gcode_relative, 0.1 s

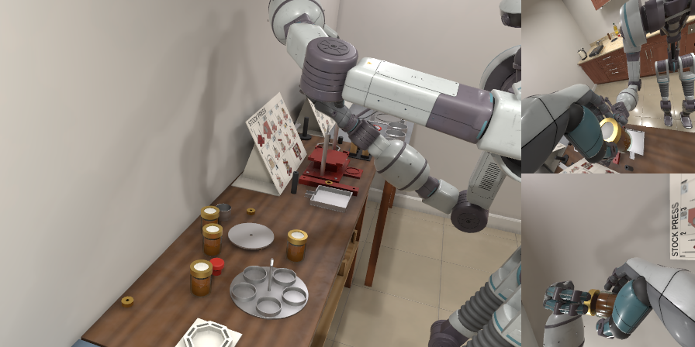R 617 -211 447, 24 67 70, 94 -34 1, 64, tips 21 16 153, 34 100 154, 9 101 154. L 622 -202 502, -2 2 -100, 81 59 0, 49, tips 18 -23 153, 34 -91 155, 9 -93 155. Base. Camera 307 1305 862, 27 -86 -43, -94 -33 7

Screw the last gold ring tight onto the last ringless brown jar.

T1 G91 G1 X0.0 Y0.0 Z0.0 A0.0 B0.0 C0.0 S76.0
T1 M100 (index) 0.0 -1.3 0.0
T1 M100 (middle) 0.0 -1.4 -0.2
T2 G91 G1 X0.0 Y0.0 Z0.0 A0.0 B0.0 C8.6 S34.1
T2 M100 (thumb) 1.1 0.0 -0.1
T2 M100 (middle) 0.9 1.4 -0.9
